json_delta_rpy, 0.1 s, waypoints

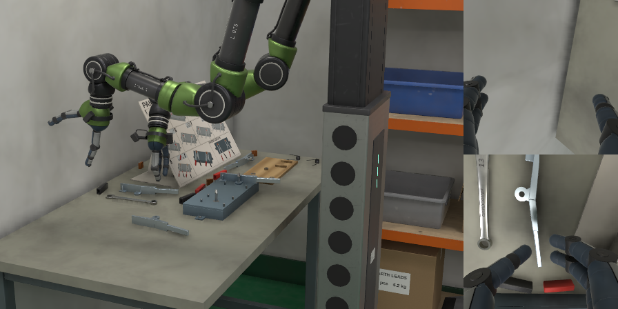R 498 -42 867, 3 -10 -99, 24 -96 10, 22, tips 0 -20 146, 12 19 147, -12 19 146. L 621 221 1022, 71 0 -71, -71 0 -71, 126, tips 0 75 145, 12 -74 147, -12 -74 147. Base. Camera -558 1832 1549, 38 -88 -28, -92 -40 0

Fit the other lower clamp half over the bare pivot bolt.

{"right": {"position": {"x": 0.7, "y": 1.7, "z": -30.3}, "rotation": {"roll": 0.1, "pitch": -0.1, "yaw": 0.0}, "grip": 0.18, "thumb": {"thumb_x": 0.0, "thumb_y": -0.1, "thumb_z": 0.0}, "index": {"index_x": 0.0, "index_y": 0.1, "index_z": 0.0}, "middle": {"middle_x": 0.0, "middle_y": 0.1, "middle_z": -0.1}}, "left": {"position": {"x": 0.5, "y": -0.2, "z": 0.1}}, "base": {"forward": 0.4, "left": 0.3, "turn_left": 0.0}}
